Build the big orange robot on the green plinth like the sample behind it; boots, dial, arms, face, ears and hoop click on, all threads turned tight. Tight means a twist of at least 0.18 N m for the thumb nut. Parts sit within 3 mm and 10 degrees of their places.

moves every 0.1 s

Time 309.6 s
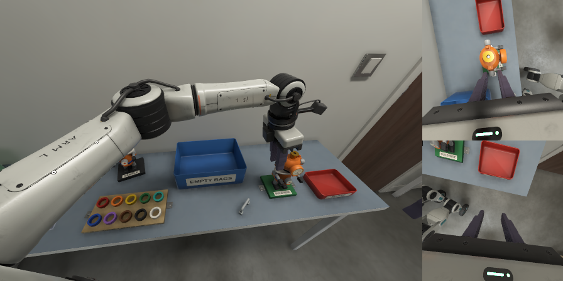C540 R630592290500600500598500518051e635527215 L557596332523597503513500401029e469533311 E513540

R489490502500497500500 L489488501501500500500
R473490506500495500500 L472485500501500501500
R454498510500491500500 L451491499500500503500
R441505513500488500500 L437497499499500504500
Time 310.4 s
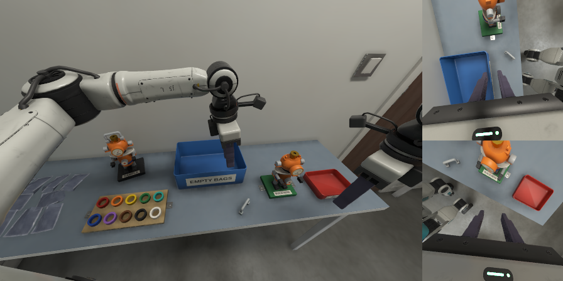C540 R587593299500600499589500546051e629518235 L512591331514599503513501401029e432529315 E513540

R435510514500487501500e477488546 L429501499498500506500e445497488
R435511514500487501500e472490547 L429501498498500506500e447499484
R435512515501487501500e467493547 L429502498499500506500
R436514515501488501500 L430501499499500506500
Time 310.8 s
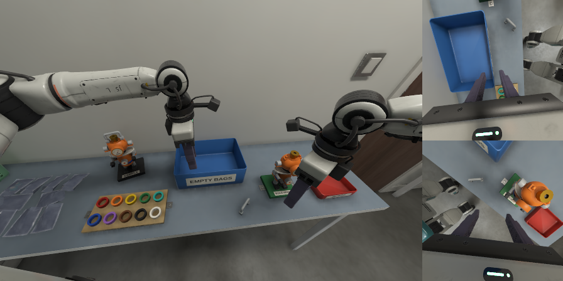C540 R559598305500600499578500563079e617513256 L481591330506600502513501401040e408528308 E513540

R437516514501488501500 L432501499499501506500
R441523513500488501500 L441501499499501505500
R447531513500490501500 L455501499499500504500
R460534510501492501500 L472500499
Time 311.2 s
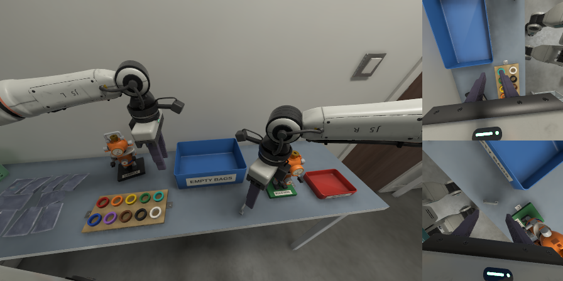C540 R535610310500600499567501575079e599517274 L459591330501600501513500401040e392530298 E513540

R478532506e479514517 L488500500499500502500
R492523503501498500500 L497500500
R498511502
hold
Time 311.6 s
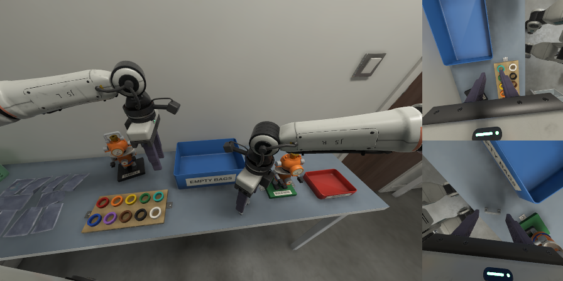C540 R531618311500600499564500577079e592522279 L457592329500600500512500401040e390531296 E513540

hold
hold
hold
R501509499
R502519498
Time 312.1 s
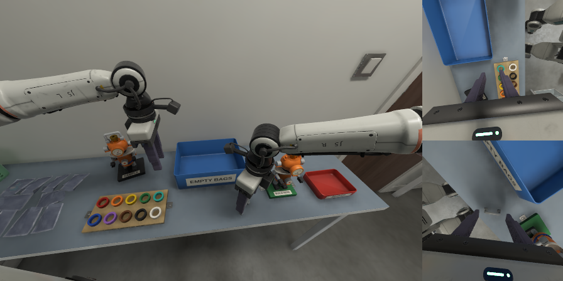C540 R531620311500600500564500577079e592522280 L457592330500600500512500401040e390531297 E513540

R501526498
R500527500
R500524500
R500517500
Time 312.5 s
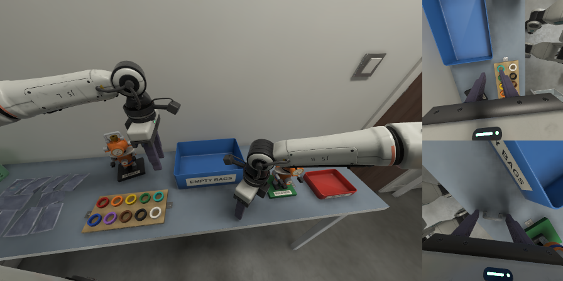C540 R531631311500600499564500577079e591529281 L457592330500600500512500401040e390531297 E513540

R501509500
hold
R500500500
R500499500500500501469
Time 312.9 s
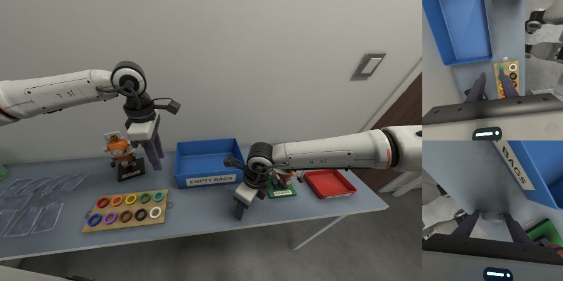C540 R531632311500600500564500577079e591530282 L457592330500600500512500401040e390531297 E513540

hold
R500500500
hold
hold
